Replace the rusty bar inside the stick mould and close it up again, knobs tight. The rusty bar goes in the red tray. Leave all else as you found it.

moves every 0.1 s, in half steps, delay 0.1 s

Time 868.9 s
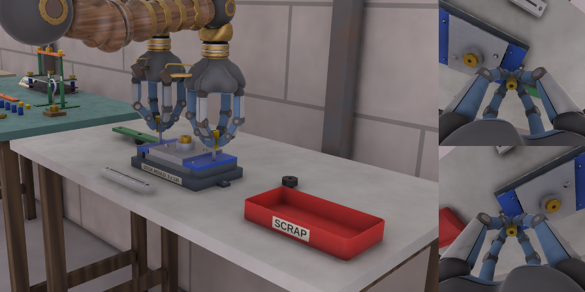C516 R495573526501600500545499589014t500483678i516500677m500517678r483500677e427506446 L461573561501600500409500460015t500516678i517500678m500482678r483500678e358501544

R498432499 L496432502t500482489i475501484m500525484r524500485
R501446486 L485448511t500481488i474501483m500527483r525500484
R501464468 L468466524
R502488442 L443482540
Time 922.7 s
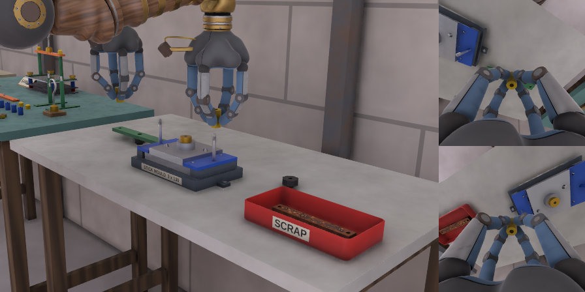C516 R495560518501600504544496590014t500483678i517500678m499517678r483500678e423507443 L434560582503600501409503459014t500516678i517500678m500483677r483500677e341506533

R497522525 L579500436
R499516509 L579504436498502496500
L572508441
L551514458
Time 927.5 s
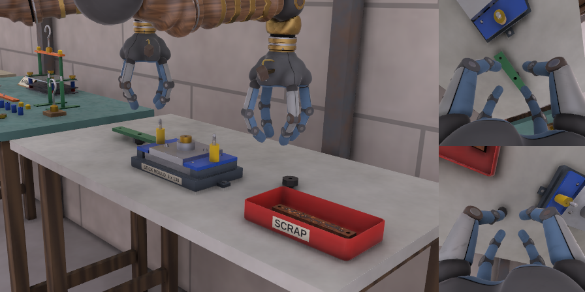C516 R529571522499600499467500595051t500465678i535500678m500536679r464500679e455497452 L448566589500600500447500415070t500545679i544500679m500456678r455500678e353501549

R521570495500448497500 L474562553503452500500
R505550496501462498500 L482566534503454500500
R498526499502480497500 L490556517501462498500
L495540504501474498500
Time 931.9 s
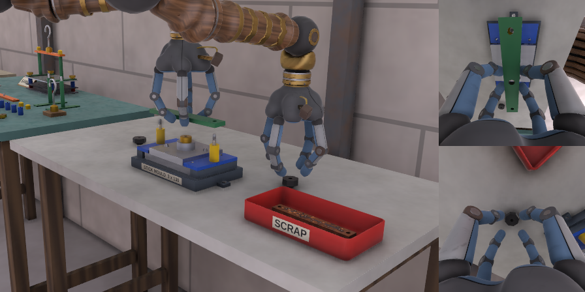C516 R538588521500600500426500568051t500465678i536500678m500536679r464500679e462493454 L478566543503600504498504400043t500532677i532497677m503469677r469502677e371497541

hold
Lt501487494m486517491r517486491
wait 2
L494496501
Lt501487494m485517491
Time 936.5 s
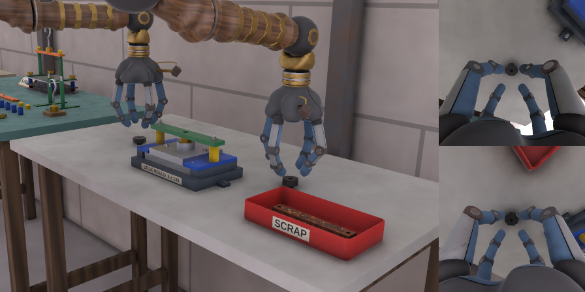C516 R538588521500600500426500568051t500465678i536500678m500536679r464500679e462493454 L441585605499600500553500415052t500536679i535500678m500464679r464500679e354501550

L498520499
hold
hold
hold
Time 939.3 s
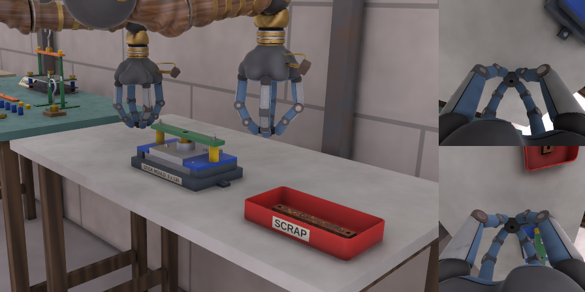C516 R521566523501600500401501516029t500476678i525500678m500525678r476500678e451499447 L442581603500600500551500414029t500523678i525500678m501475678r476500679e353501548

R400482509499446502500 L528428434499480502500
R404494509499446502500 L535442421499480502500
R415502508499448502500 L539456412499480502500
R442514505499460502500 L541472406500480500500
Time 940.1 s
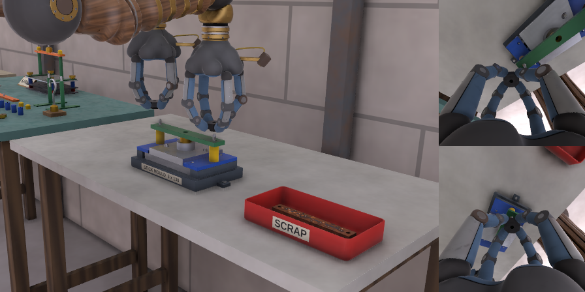C516 R495566526501600500409501457029t500476678i525500678m500525678r476500678e431505444 L458563567499600501575501434029t500523678i525500678m501475678r477500678e358502540

R497500500 L511522471498490499500
L502516487498494499500
hold
hold
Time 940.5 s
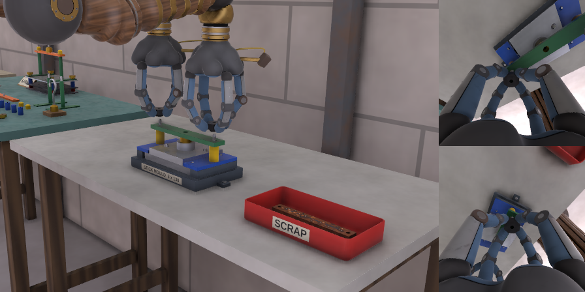C516 R495566526501600500409501458029t500476678i525500678m500525678r476500678e432505444 L461566561500600500579500439029t500523678i525500678m501475678r477500678e359502539

hold
R498502499t500516491i476502486m498474485r524498486 L500504500t500483491i475498486m498526485r525502486
R497506500500502500500t500515492i477502487m498476486r522498487 L501506498t500484491i476498486m498524486r523502487
R497512500t500514493i478502488m498477487r521498488 L500510497t500485492i477499487m498523487r522502488
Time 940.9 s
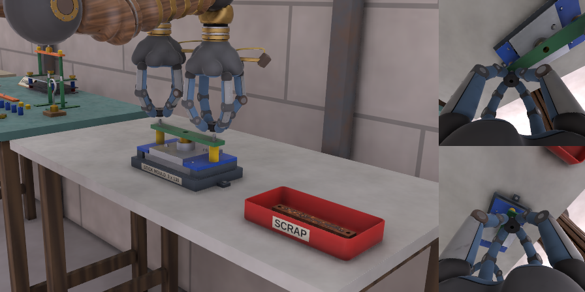C516 R495566526500600500409501458029t500476678i525500678m500525678r476500678e431505444 L461566561500600500579500439029t500523678i525500678m500475678r476500679e359502539

R498516499i479502488 L500516497i478499488m499522487
R498518499t500513493i480501489m499478488r520499489 L498518499500502500500i479499489m499522488r521501489
R497518498m499479488 L498516499501508498500t500486493i480499489m499521488
R498510499i481501490m499479489 L498510499501540498500
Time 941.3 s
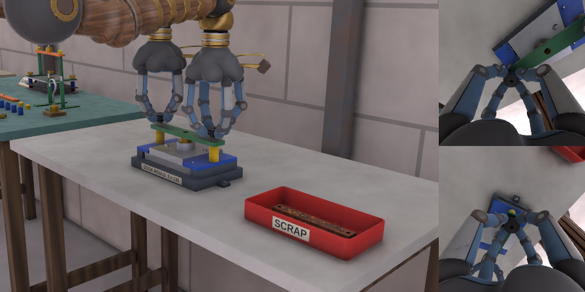C516 R495569526500600500409500459029t500476678i525500678m499525678r476499678e431505444 L461569561500600500579500439029t500524678i525500678m500475678r476500679e359502539

Rm499480489r519500490 L498504499500576500500
L498502499500592500500
L498502499500594500500
L498502499500596500500t500487493i481500490m500521489r520500489
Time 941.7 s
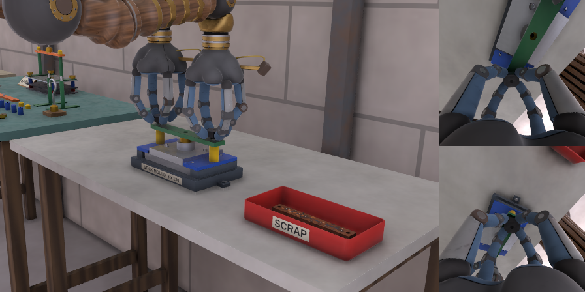C516 R495570526501600500409501459029t500476678i525500678m499525678r476499678e431505444 L461570561500600500533500406029t500524678i525499678m499475678r476500679e359501540

L498502499500596500500
Rt500513494i482501490 L498502499500598500500e497498518
L500502500500598500500m501520489
Rm500480490 L500502500500598500500i481501490
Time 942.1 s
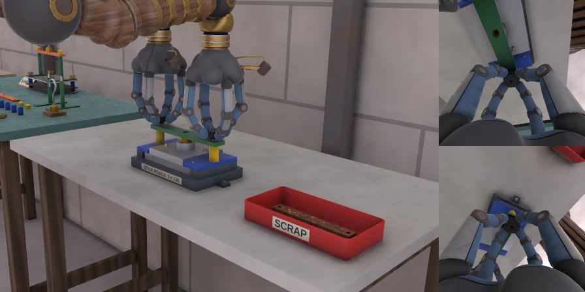C516 R495570526501600500409501459030t500476678i525500678m499525678r476499678e431505444 L461570561500600500460500408029t500524678i525499678m499475678r476500679e358501543

Rt500513493r518500490 L500500500500598500500
L500500500500598500500
L500502497500598500500
L500502497498600499500
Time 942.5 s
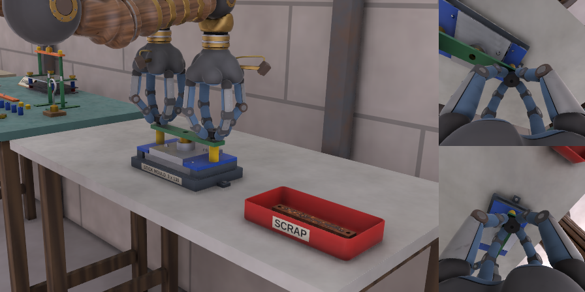C516 R495570526501600500409501459030t500476678i525500678m500525679r476499678e431506444 L461570561500600501408500461030t500524679i525500678m500475678r476501679e358501546

L500500497498600499500e498494526
L500500497500598500500
L500502497500598500500
L500502497500598500500
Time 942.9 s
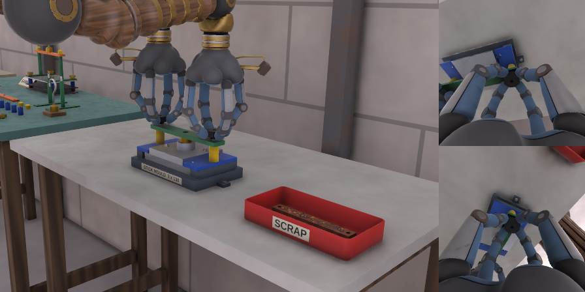C516 R495570526501600500409500459030t500476678i525500678m500525679r476500678e431506444 L461570561500600500406500535030t500524679i525500678m500475678r476501679e357500550

L500500497500600500500
L500500497500602500500
L500502497500602500500e500486537
L500500497500602500500
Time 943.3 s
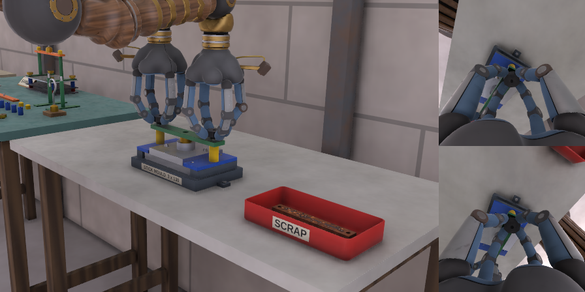C516 R495570526500600500409500459030t500476678i525500678m500525679r476500678e431506444 L461570561500600501458499591030t500524679i525500678m500475678r476501679e357498555

L500500497498604499500
L500500497498606499500
L500500497500606500500
L500500497500608500500
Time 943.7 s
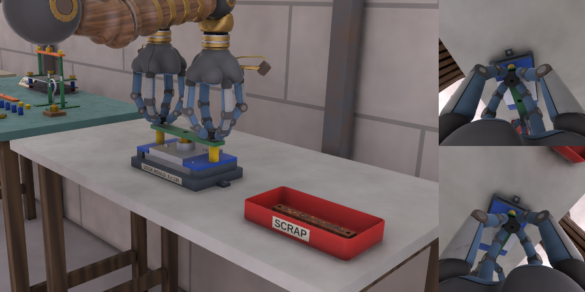C516 R495570526501600500409500459030t500476678i525500678m500525679r476500678e431505444 L461570561501600501536499593030t500524679i525500678m500475678r476501679e357495564

L500500497499608502500e510466557
L500500497499608502500
R496504499500506500500 L498500499498600499500
R496504499500540500500 L498500499498562499500
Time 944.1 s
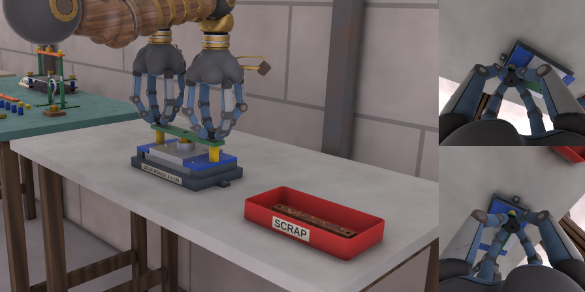C516 R495570526501600500409500459029t500476678i525500678m500525679r476500678e431505444 L461571561500600501593500536030t500524679i525500678m500475678r476500678e359488576

R496502499500576500500
R497502500500592500500
R497504500502594501500
R497504498502596501500
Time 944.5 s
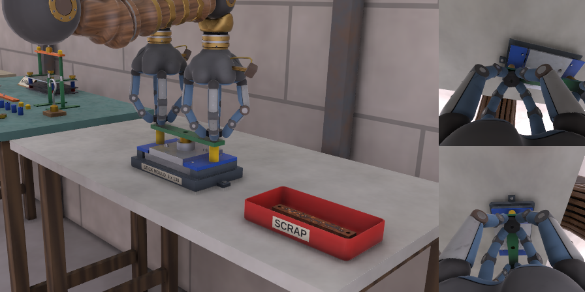C516 R495570526501600500401501514029t500476678i525499678m501524678r476500678e431505444 L461571561500600500598500519030t500524679i525500678m500475678r476500679e359485580

R496502499500596500500
R496502499500596500500
R496504499500596500500
R497504500502594501500
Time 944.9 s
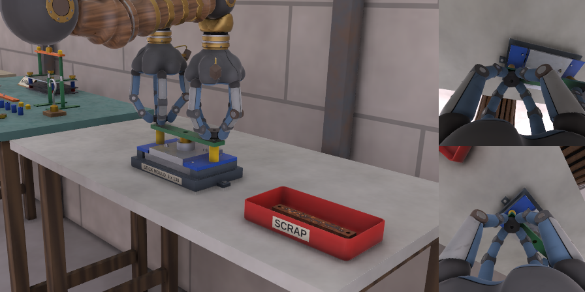C516 R495570526501600500436500576029t500475678i525499678m500524678r476500678e430506445 L461571561500600500598500520030t500524679i525500678m500475678r476500679e359485580

R497502500502594501500
R496502499500596500500 Lt500486493m500519491r519499490
R497504500500596500500
R497504500502596501500
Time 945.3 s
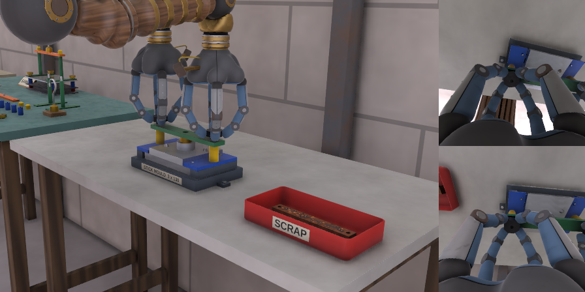C516 R495570526501600500502500600029t500475678i525499678m500524678r475499678e429506445 L461570561500600500598500520030t500524678i525500678m500475678r476500679e359485580

R497502500502596501500
R497502500500594500500
R497502500500594500500
R497502500500596500500e504500498
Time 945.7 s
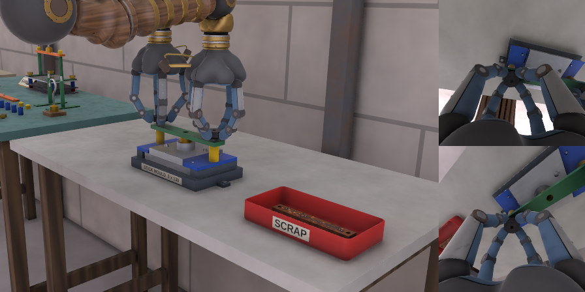C516 R495570526500600500561500579029t500475678i525499678m500524678r475500678e429506446 L461570561500600500598500520030t500524678i525500678m501475678r476500679e360485580

R497502500500596500500
R497502500502596501500
R497502500503596500500
R497502500501594498500
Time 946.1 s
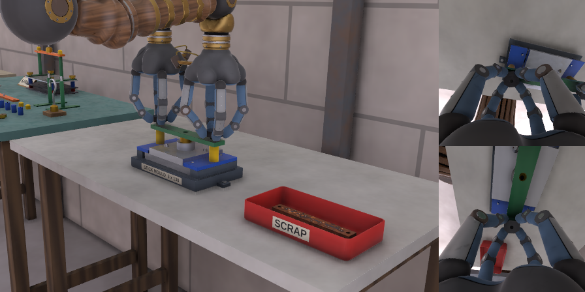C516 R495570526500600500600500509029t500476678i524500678m500525679r475500678e429506446 L461570561500600500598500520030t500524678i525500678m501475678r476500679e360485580

R497502500500594500500 Lm499520489r519501490
R497502500500596500500
R497502500500596500500i482501491m499479489r518498491
R497502500500596500500
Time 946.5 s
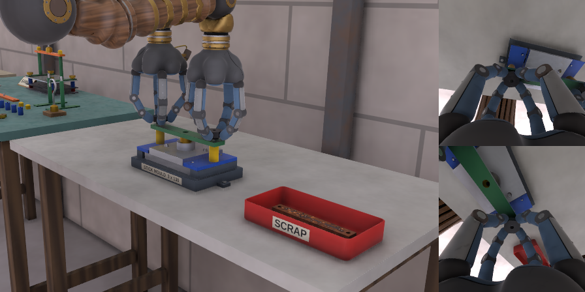C516 R495571526500600499581500441029t500476678i525500678m500525679r475500678e428506446 L461570561500600500598500520030t500524678i525500678m500475678r476500679e359485580

R497502500501596498500
R497504500501594498500
R497502500502594501500
R497502500502596501500
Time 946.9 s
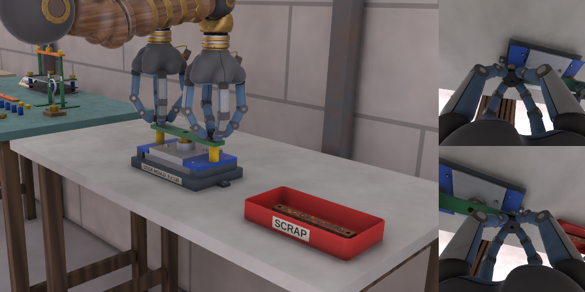C516 R495571526500600500522500402029t500476678i525500678m500525679r476500678e428506447 L461570561500600500598500520030t500524679i525500678m500475678r476500679e359485580

R497504500500586500500
R496502499500552500500
hold
hold
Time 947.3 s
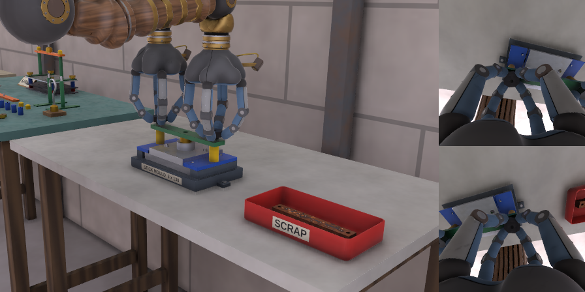C516 R495571526500600500472500404029t500476678i525500678m500525679r476500678e428506447 L461571561500600500598500520029t500524679i525500678m500475678r476500679e359485580

hold
hold
hold
L500502497
Lt500486492i480499489m499519490
hold
hold
R498500499
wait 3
R498500499
Rm497479489
hold
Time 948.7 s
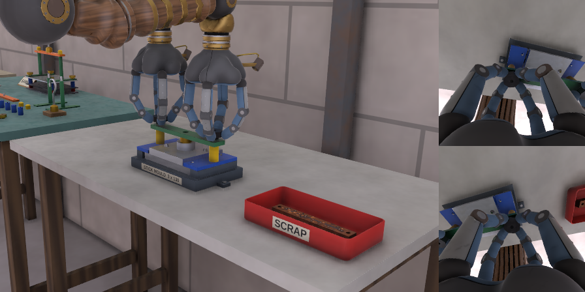C516 R495571526500600500472500404029t500476678i525500678m500525679r476500678e428506447 L461571561500600500598500520029t500524678i525500678m500475678r476500679e360485580

hold
R498502499500502500500t500512494i484501492m498481490r516499492 L498502496500502500500t500487494i482499491m499518491r517501492
R497502500500504500500t500505498i492501497m499491496r507499497 L498502496500504500500t500494497i492500496m499508496r508500496
R496500499501502498500t500499500i501500500m501500500r499500500 L497500498t500501500i500500501m500499500r500499500
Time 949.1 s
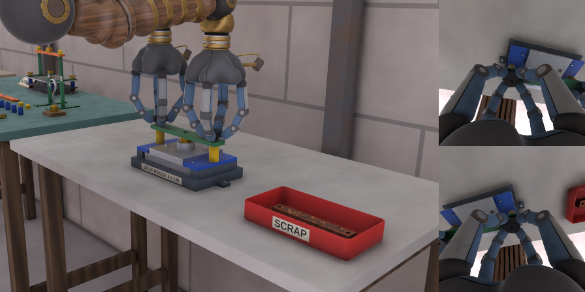C516 R495571526500600500471500404030t500476678i525500678m500525679r475500678e428506447 L461571561500600500598500519030t500524678i525500678m500475678r476500679e360485580

R497498498501490498500t500499500m500501500 L496498499500492500500i501500500r499500500
R498500499500456500500t500499500i501500500m500501500r498500500 L496500499500458500500t500501500i501500500m500499500r499500500
R498500499500424500500t500499499i501500499m500502499 L498500499500422500500t500501499i502500499m500498500r498500499
R498500499500410500500t500497499i503500499m500504499r496500499 L498500499500408500500t500503499i503500499m500496500r496500499
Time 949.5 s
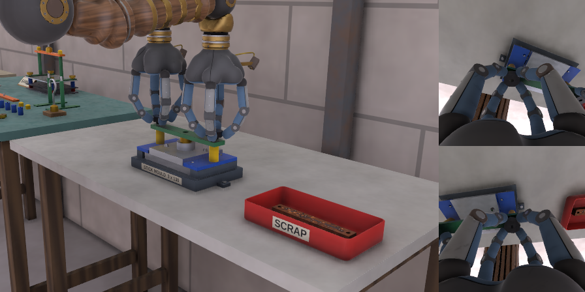C516 R495570526500600500493500400034t500473679i527500679m500527679r473499679e427506447 L461570561500600500592500540034t500527679i528500679m500473679r474500679e359487578

R498500499500406500500t500492500i508500500m500509500r493500500 L497500500500406500500t500508499i508499499m500493500r490500499
R498500499500406500500t500492500i508500500 L497502500500406500500t500509500i508499500r492500500
R498500499500406500500t500496501i505500501m500505501r495501501 L498502499503406500500t500505501i505500501r495500501
R498500499500406500500i501500501m500501500 L498502499502406501500i501500501
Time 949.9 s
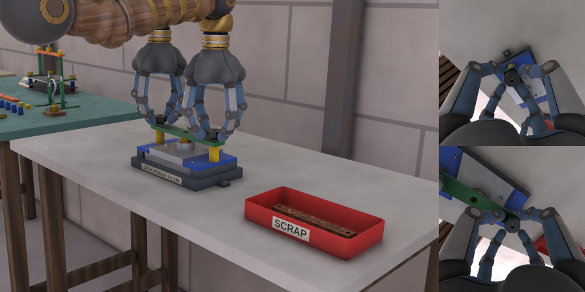C516 R495570526500600500561500420050t500465678i535500678m500535679r467499678e428506447 L461570561500600499542501591049t500535678i535500678m500467679r466500678e357493568

R500500497500406500500i499500500 L498500499500406500500t500499500
R501500498500406500500i499500500 L498500499502408501500t500499500
R498500499500406500500 L498500499503408500500
R498500499500406500500 L498502499501406498500
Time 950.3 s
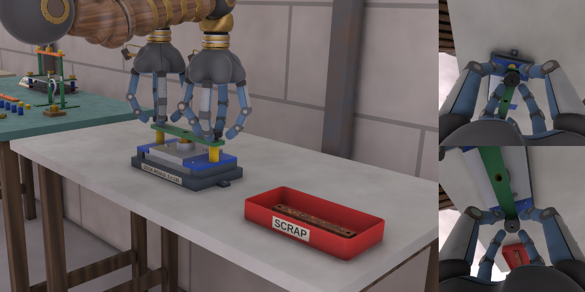C516 R495570526500600500598500481050t500465679i535500679m500535679r466500679e428506446 L461570561500600500472500596050t500535679i535500679m500466679r465500679e357497559

R498500499500406500500 L498502499500406500500
R498500499500406500500 L498500499500406500500
R498502499500406500500 L498500499502406501500
R498502499500406500500 L498500499502408501500
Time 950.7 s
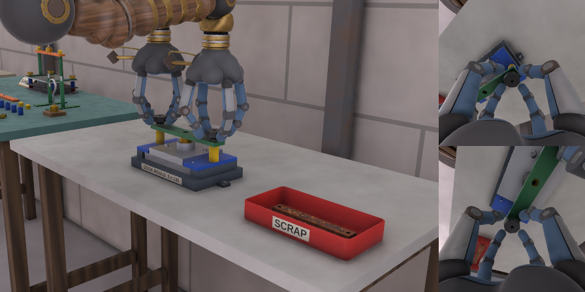C516 R495570526500600500586500551050t500465679i535500679m500535679r466500679e428506446 L461570561500600500415500552049t500535679i535500679m500466679r465500679e357499552

R500500500498408499500 L500500497500408500500e504502488
R500500500498408499500 L498502499500406500500
R498500499500406500500 L499500502501406498500
R498500499500406500500 L498500499501406498500
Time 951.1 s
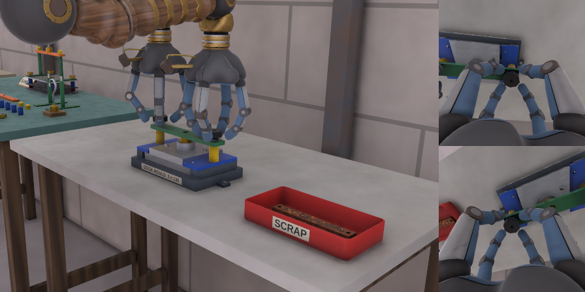C516 R495570526500600500531500595050t500465679i535500679m500535679r466500679e429506446 L461570561500600500401500483049t500535679i535500679m500466679r465500679e358500548

R498500499500406500500 L500500497500406500500
R498500499500406500500 L500502497500406500500
R498500499500406500500 L498502499500408500500
R498500499500406500500e509500494 L497500500500408500500
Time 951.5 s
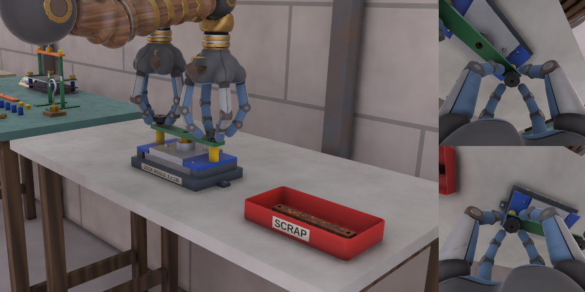C516 R495570526500600500459500591050t500465679i535500679m500535679r466500679e429506446 L461570561500600500438500422049t500535679i535500679m500466679r465500679e358501544

R497500500500406500500 L497500500501406498500
R498500499500408500500 L498500499501406498500
R496502499500406500500 L498500499500406500500
R498502499500406500500 L498500499500406500500
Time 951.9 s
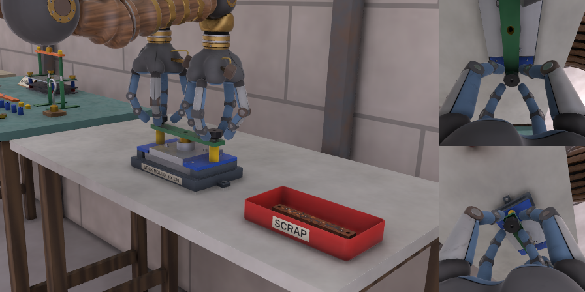C516 R495570526500600500409500542050t500466679i535500679m500535679r466500679e430506445 L461570561500600500505500400049t500535679i535500679m500466679r465500679e358502541

R498500499500406500500 L498502499500406500500e500500497
R498500499500406500500 L498500499500406500500
R498500499500416500500t500503500i496500500m500496500r503500500 L498500499500416500500t500496500i496500500m500503500r504500500
R498500499500450500500t500509500i491500500m500491500r509500500 L497500498501450498500t500491500i491500500m500509500r509500500
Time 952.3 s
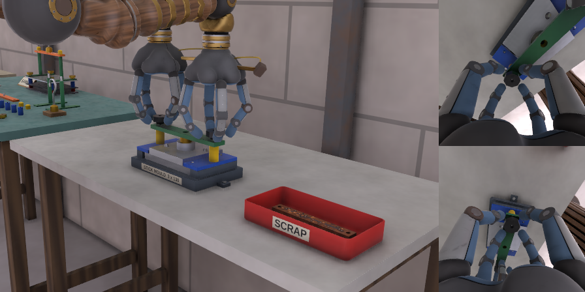C516 R495570526500600499404500471050t500466679i535500679m500535679r466500679e431506445 L461570561500600500570500428049t500535679i535500679m500466679r465500679e359502540

R498500499501482498500t500512500i488500500m500488500r512500500 L497500500501482498500t500488500i488500500m500512500r513500500
Rt500512500i487500500m500487500r512500500 L498500499t500488500i487500500m500512500r513500500
R497500498500512500500t500506500r509500500 L498500499500512500500t500498499i493500499m500507499r507500499
R497502498500548500500t500505496i492500495m500492495r508500495 L498502499500548500500t500495496i492500495m500508495r507500495
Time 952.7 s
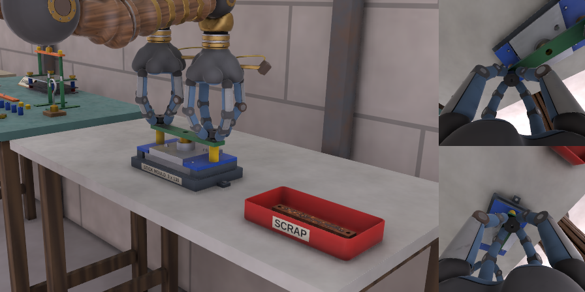C516 R495570526501600500410501457032t500475680i526500680m500526680r474500680e431506444 L461570561500600500580500440032t500525680i526500680m500474680r475500680e359502539

R498504499500580500500t500511492i485500489m500485489r516500489 L498504499500580500500t500489492i484501489m500516489r515500489
R498504499500594500500t500515490i480500486m500480486r520500486 L498502499500594500500t500485492i480501488m500519488r519499488
R498500499500596500500t500514492i480500489m500481489r519500489 L498500499500596500500
R496498499500594500500t500513493i481500490 L498498499500594500500t500487493r518500490
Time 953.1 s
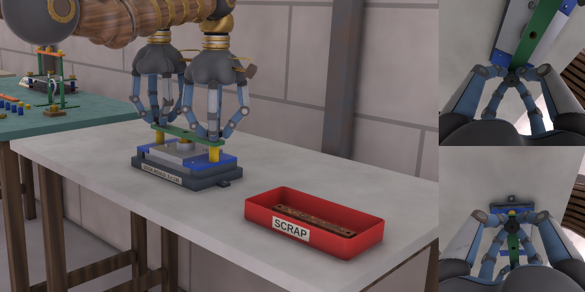C516 R495571526500600500401500516030t500476678i525500678m500525678r475501678e430506445 L461571561500600500531500405030t500525678i525500678m500475678r476500678e359502540

R496498499500594500500r518499490 L498498499500594500500
R497498498500594500500 L498498499500594500500e499496519
R497498500500594500500 L498498499500594500500
R497498500500594500500 L498498499500594500500
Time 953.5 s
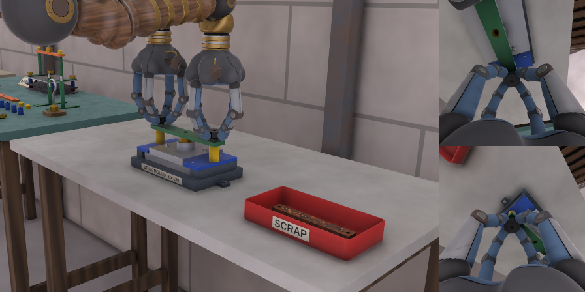C516 R495571526500600499437501578030t500476678i524500678m499525678r475500678e429506445 L461571561500600500460500408030t500525678i525499678m500475678r476500678e358501543

R498498499501594498500 L498498499500594500500
R498498499501594498500 L498498499500594500500
R498498499502594501500 L498498499500594500500
R498498499502594501500 L498498499500594500500
